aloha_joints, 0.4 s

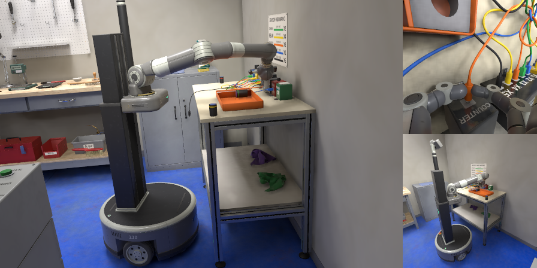R joints 17 72 72 61 -56 80 -93, 728 304 899, -9 57 -82, -16 80 57, 5, tips 0 -17 157, 30 126 155, 0 12 160, -30 126 156. Torso joints 661. Base. Camera 694 -1805 1274, -17 94 -30, 99 15 -8
[0.303, 1.261, 1.255, 1.065, -0.978, 1.393, -1.617, 0.04, 0.000, -0.017, 0.157, 0.030, 0.126, 0.155, 0.000, 0.012, 0.160, -0.030, 0.126, 0.156, 0.661, 0.000, 0.000, 0.000]

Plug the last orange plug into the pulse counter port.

[0.276, 1.270, 1.246, 1.012, -0.981, 1.417, -1.643, 0.00, 0.000, 0.001, 0.146, 0.030, 0.126, 0.156, 0.000, -0.017, 0.139, -0.030, 0.126, 0.156, 0.661, 0.000, 0.000, 0.000]
